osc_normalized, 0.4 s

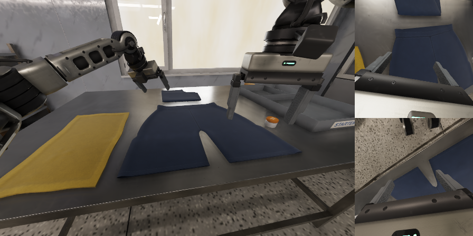R 385 -122 201, 0 0 -100, 0 100 0, 110. L 640 208 173, 52 -23 -83, -13 -97 19, 110. Base. Head 10 30. Camera 129 16 326, 85 15 -50, 17 -98 0

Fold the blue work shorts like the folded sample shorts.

[0.000, 0.000, 0.000, 0.000, 0.000, 0.000, -1.00, 0.069, 0.072, -0.017, 0.210, -0.002, 0.236, -1.00, 0.000, 0.000, 0.000, 0.000, 0.000]
